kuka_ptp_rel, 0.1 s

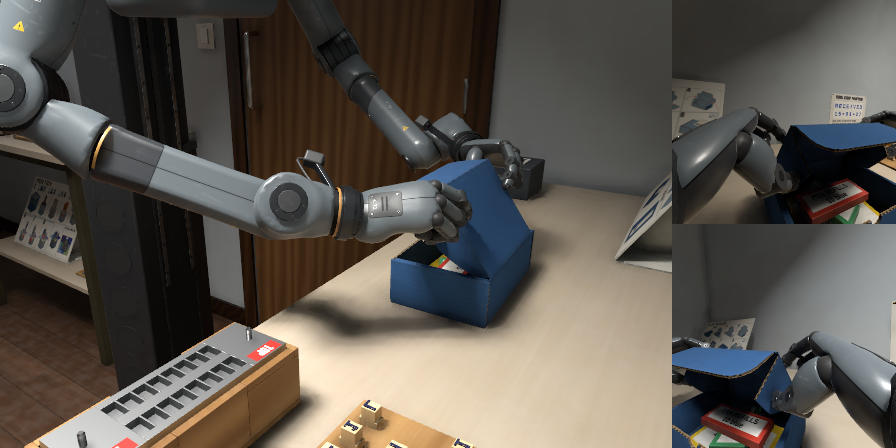R joints -18 26 -25 95 -12 14 70, 490 -155 129, 44 69 -57, 86 -15 48, 15, tips 16 26 123, 26 71 125, 6 44 72, -13 40 64. L joints 12 36 -51 79 -2 22 76, 535 41 126, 12 -81 -57, -85 22 -48, 24, tips 17 -18 123, 26 -75 125, 6 -44 75, -13 -40 66. Torso joints 819. Base. Camera 577 -831 376, -32 88 -34, 94 33 -1

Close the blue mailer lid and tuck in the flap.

R: PTP_REL {A1 -0.24, A2 -1.87, A3 0.82, A4 -2.13, A5 -0.39, A6 3.25, A7 -2.96}
R: GRIP(13.4)
R: SET_thumb({thumb_x -0.1, thumb_y -1.5, thumb_z 0.9})
R: SET_index({index_x -0.1, index_y 1.5, index_z 1.0})
L: PTP_REL {A1 -0.89, A2 -1.64, A3 1.04, A4 -2.17, A5 -0.02, A6 3.11, A7 -3.04}
L: GRIP(12.1)
